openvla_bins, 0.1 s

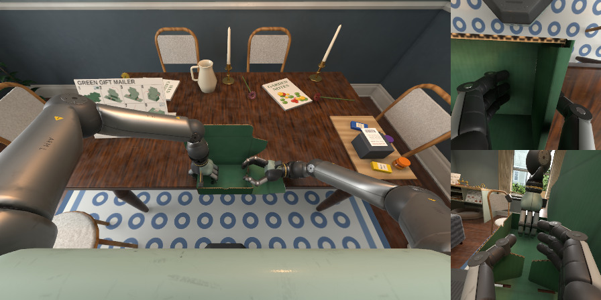R 89 93 728, -100 3 -3, -4 -92 38, 35, tips 0 -25 144, 23 28 146, 0 27 146, -23 26 146. L -94 127 790, 1 57 82, -100 -2 3, 57, tips 0 39 145, 23 -36 145, 0 -35 146, -23 -35 146. Base. Head 0 55. Camera 1499, 0 -57 -82

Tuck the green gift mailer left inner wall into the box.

126 128 128 128 128 128 76 128 128 128 128 128 128 128 128 128 128 128 128 128 128 129 128 128 128 127 128 128 128 128 128 128 128 127 128 128 127 128 128 128 128 128 128
